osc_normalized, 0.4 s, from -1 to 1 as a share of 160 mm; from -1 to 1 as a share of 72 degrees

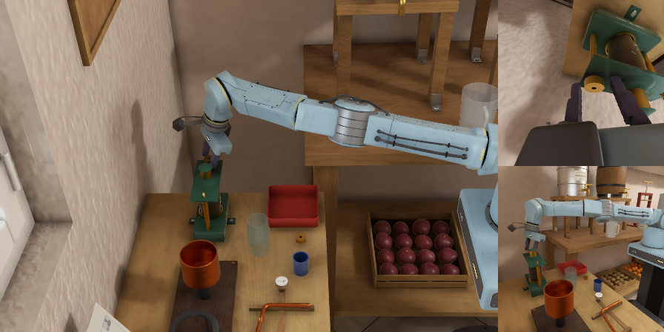R 821 -185 171, 31 2 -95, -49 86 -13, 40. Camera 544 1181 1224, 10 -78 -62, -100 -7 -6

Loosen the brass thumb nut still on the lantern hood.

[-0.048, -0.003, -0.015, 0.061, 0.026, -0.329, -0.11]
